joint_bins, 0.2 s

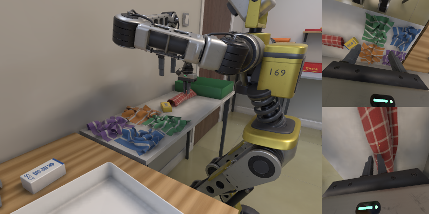R joints 100 50 -119 98 -87 68 -46, 453 -260 60, 0 0 -100, 100 3 0, 13. L joints 105 35 -84 116 -73 98 -95, 352 97 252, 0 0 -100, -4 100 0, 79. Torso joints 337. Base. Camera -150 805 413, 57 -75 -35, -79 -61 1

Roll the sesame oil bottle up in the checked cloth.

126 123 130 118 131 129 123 30 128 128 128 128 128 128 128 182 128 128 128 128
